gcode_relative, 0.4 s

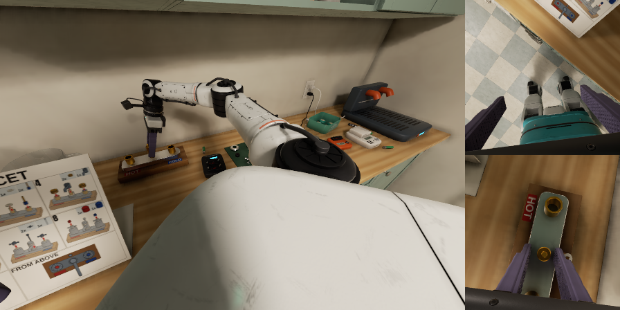R 598 -468 84, 22 26 -94, 75 -66 -1, 40. L 304 29 324, 0 0 -100, 0 -100 0, 128. Base. Head -71 39. Camera 97 -81 495, 25 -73 -63, -95 -32 0

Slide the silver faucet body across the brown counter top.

T1 G91 G1 X0.0 Y0.0 Z-6.9 A0.0 B0.0 C0.0 S0.0
